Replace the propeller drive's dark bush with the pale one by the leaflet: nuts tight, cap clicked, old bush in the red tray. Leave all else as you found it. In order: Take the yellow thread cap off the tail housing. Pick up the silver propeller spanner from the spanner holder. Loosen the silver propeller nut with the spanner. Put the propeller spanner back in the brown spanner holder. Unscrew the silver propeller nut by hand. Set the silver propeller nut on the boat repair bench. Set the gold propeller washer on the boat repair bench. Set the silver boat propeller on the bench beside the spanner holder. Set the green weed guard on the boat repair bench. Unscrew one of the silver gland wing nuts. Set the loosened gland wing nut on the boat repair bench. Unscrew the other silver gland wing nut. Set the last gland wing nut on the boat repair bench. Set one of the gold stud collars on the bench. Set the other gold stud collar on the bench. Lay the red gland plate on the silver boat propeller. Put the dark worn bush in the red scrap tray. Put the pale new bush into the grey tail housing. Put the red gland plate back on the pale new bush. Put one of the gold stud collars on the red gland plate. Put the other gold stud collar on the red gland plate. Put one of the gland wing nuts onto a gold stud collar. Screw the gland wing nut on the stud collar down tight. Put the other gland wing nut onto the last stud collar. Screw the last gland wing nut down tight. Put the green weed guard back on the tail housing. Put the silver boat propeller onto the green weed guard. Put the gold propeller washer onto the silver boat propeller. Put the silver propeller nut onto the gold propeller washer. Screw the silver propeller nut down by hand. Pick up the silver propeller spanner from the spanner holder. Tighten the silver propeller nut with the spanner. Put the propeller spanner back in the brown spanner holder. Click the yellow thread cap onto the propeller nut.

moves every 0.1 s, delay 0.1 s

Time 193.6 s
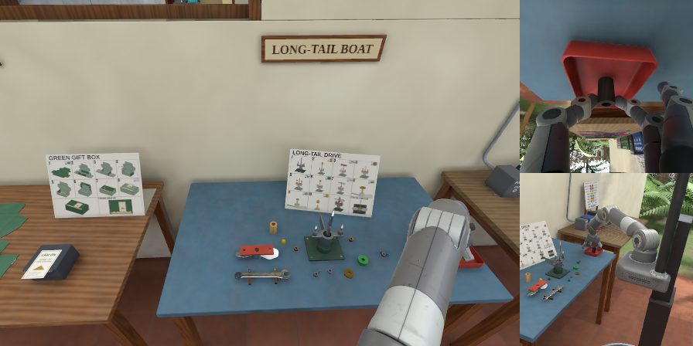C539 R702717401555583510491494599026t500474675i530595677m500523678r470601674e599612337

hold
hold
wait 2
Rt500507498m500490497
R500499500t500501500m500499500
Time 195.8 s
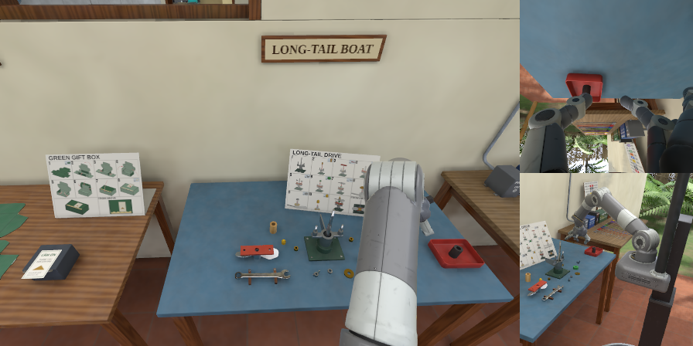C539 R659694416556582511491494599049t500463676i530624657m500535678r470625657e567583345

R449486518
R450486517
R450487516
R449487515
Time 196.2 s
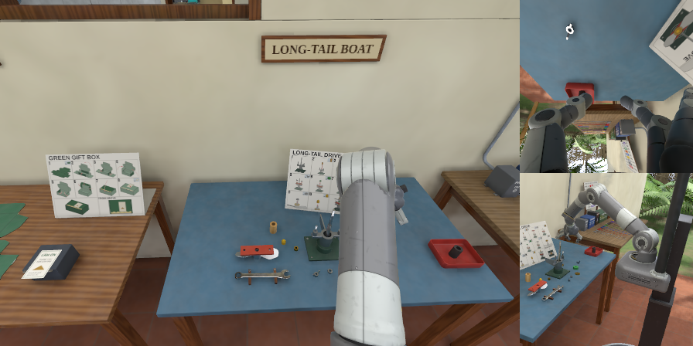C539 R637688423556582510491494599049t500463676i530625657m500535678r470625657e552578346

R448486514
R448485512
R448486510
R448486508
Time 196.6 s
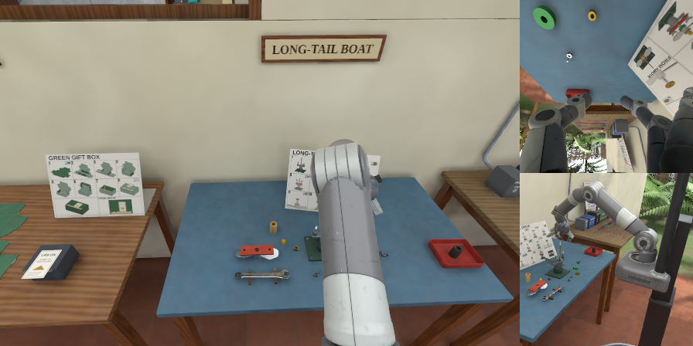C539 R614682429556582510491494599049t500463676i530625657m500535678r470625657e539574345

R448486506
R447486504
R447486503
R447486502
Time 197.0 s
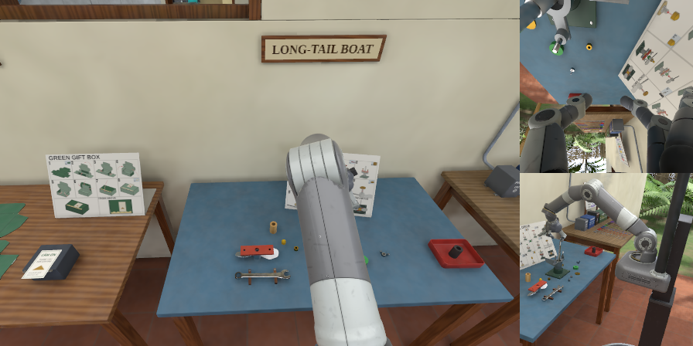C539 R590675431556582510491494599049t500463676i530625657m500535678r470625657e526571341

R447486501
R447487501
R447486501
R447486501
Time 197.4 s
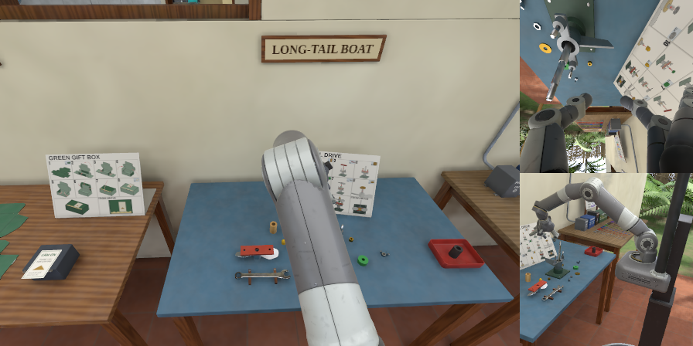C539 R567669432556582510491494599049t500463676i530625657m500535678r470625657e515568337

R447486501
R448488500
R452490501
R456494501
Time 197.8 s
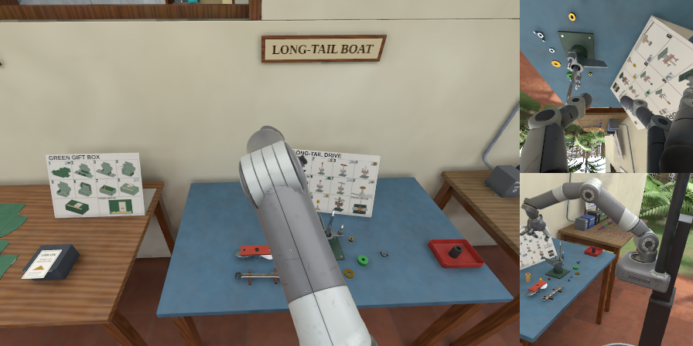C539 R546664432556582510491494599049t500463676i530625657m500535678r470625657e506568333

R461500501
R465506500
R471513500
R475520500
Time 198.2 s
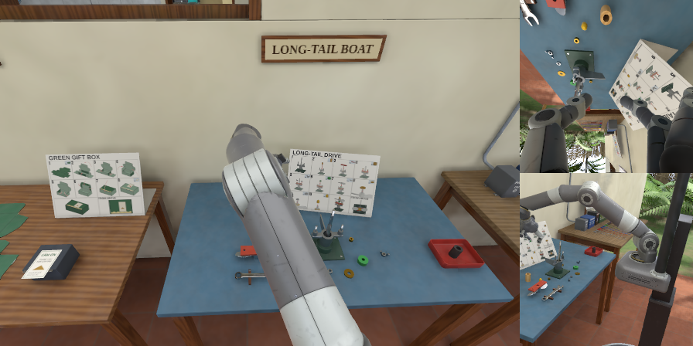C539 R525663432556582510491494599049t500463676i530625657m500535678r470625657e499573333

R481527501
R485533501
R491539500
R495545500
